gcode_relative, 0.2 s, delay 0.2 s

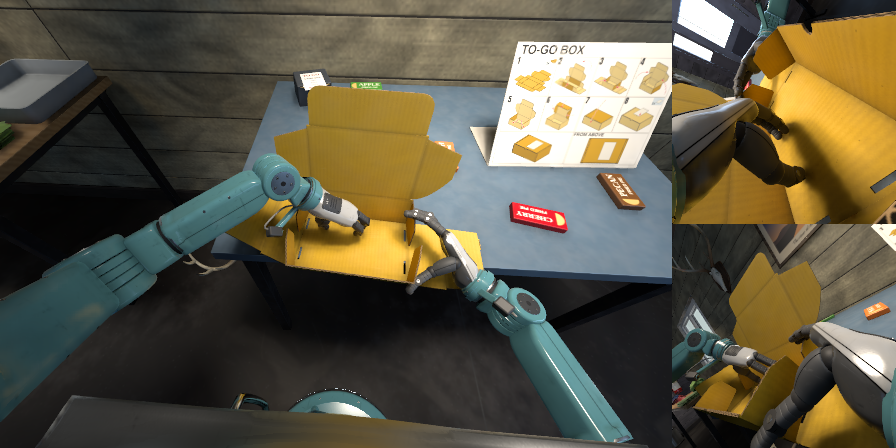R 435 -114 865, 8 99 -13, 96 -4 28, 96, tips 10 -34 108, 21 118 116, 9 124 114. L 506 16 818, 28 -6 -96, 8 100 -4, 58, tips 13 -9 124, 21 -81 125, 4 -82 125. Base. Head 4 54. Camera 149 5 1325, 59 4 -81, 7 -100 0

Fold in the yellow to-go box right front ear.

T1 G91 G1 X1.8 Y-0.2 Z0.9 A0.1 B0.3 C0.3 S96.0
T2 G91 G1 X0.0 Y0.0 Z0.0 A0.0 B0.0 C0.0 S55.1
